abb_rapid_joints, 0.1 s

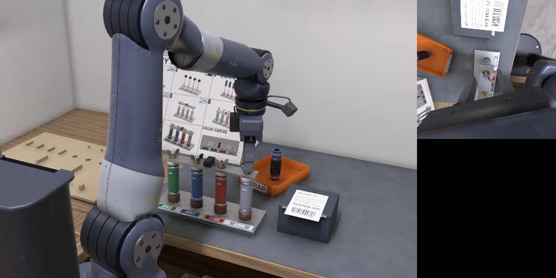R joints 15 16 93 0 71 53, 425 -97 166, 0 0 -100, -93 -38 0, 47. Torso joints 456. Camera -504 -400 652, 84 36 -41, 40 -92 1
MoveAbsJ [14.9,15.7,93.4,0.0,70.9,52.8], vmax, fine, tool0;
g_MoveTo 46.8;
Set_torso [456.2];

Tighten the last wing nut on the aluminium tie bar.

MoveAbsJ [15.4,11.6,92.7,0.0,75.8,52.3], vmax, fine, tool0;
g_MoveTo 60.4;
